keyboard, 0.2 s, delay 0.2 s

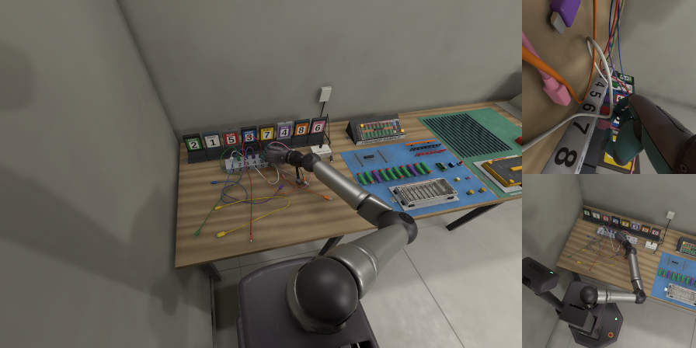R 31 704 677, -28 41 87, -96 -10 -26, 4, tips 16 34 106, 18 61 108, 7 46 62, -10 44 56, -22 42 51. Base. Camera 762, 0 79 61, 100 0 0

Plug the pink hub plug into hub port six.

> d1 f2 j1 x4
